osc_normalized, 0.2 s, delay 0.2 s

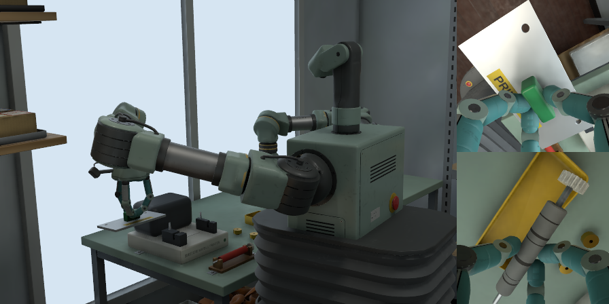R 455 -343 108, 0 1 -100, 9 100 1, 16, tips 0 -22 147, 9 9 143, -9 9 143. L 510 214 196, 0 0 -100, 99 -11 0, 10, tips 0 19 146, 6 -7 142, -7 -7 142. Base. Camera -575 1279 658, 58 -79 -20, -81 -59 -3

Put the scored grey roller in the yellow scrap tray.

[0.002, 0.001, -0.006, -0.001, 0.001, -0.010, 0.98, 0.000, -0.013, 0.008, 0.013, 0.007, 0.007, -0.013, 0.006, 0.007, 0.000, 0.000, 0.000, 0.000, 0.000, 0.000, 1.00, 0.000, 0.000, 0.000, 0.000, 0.000, 0.000, 0.000, 0.000, 0.000, 0.000, 0.000, 0.000]
